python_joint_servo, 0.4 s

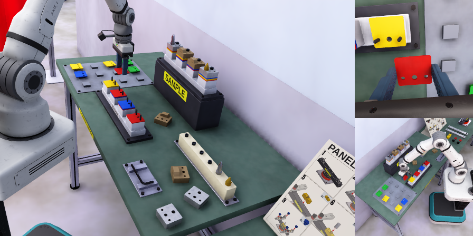R joints -3 31 108 0 41 36, 571 29 108, 1 0 -100, 53 85 0, 55. Torso joints 556. Base. Camera -458 -724 691, 77 35 -53, 48 -87 13
arm.servo_j([-0.057, 0.543, 1.880, -0.005, 0.713, 0.621])
arm.gripper.move(0.055)
torso.move(0.556)
base.move(0.000, 0.000, 0.000)

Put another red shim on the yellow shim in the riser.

arm.servo_j([-0.065, 0.425, 2.093, -0.006, 0.628, 0.647])
arm.gripper.move(0.045)
base.move(0.000, 0.000, -0.001)
